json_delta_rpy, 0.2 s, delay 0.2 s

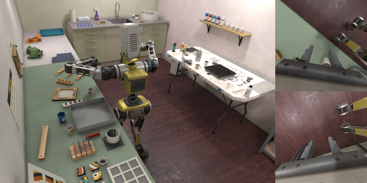R 406 -77 107, 0 0 -100, -99 13 0, 48. L 368 238 106, 0 0 -100, -88 -47 0, 52. Base. Camera -1286 609 1097, 73 -38 -56, -42 -90 6

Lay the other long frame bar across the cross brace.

{"base": {"forward": -7.7, "left": 0.0, "turn_left": 0.1}}
